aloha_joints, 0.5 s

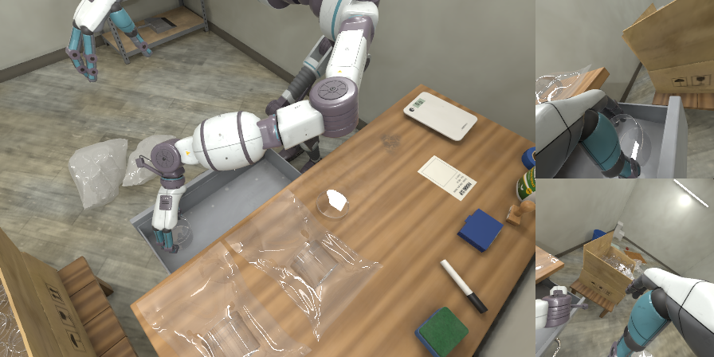R joints 142 18 -78 82 -111 92 -119, 854 67 1142, 0 0 -100, 100 0 0, 119, tips 21 -14 152, 30 130 154, 6 130 155. L joints -56 144 76 74 54 -74 93, 961 294 726, 0 1 -100, -71 -70 0, 81, tips 22 -7 153, 30 -109 155, 6 -109 155. Torso joints 280. Camera 1011 772 1544, -39 -43 -81, -75 67 1
[-0.982, 2.518, 1.334, 1.292, 0.938, -1.294, 1.628, 0.68, 0.022, -0.007, 0.153, 0.030, -0.109, 0.155, 0.006, -0.109, 0.155, 2.472, 0.315, -1.362, 1.430, -1.936, 1.602, -2.070, 1.00, 0.021, -0.014, 0.152, 0.030, 0.130, 0.154, 0.006, 0.130, 0.155, 0.280]

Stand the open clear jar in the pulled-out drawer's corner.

[-0.990, 2.518, 1.330, 1.290, 0.932, -1.283, 1.636, 0.56, 0.023, -0.024, 0.153, 0.030, -0.098, 0.155, 0.006, -0.101, 0.154, 2.472, 0.315, -1.362, 1.430, -1.936, 1.602, -2.070, 1.00, 0.021, -0.014, 0.152, 0.030, 0.130, 0.154, 0.006, 0.130, 0.155, 0.280]
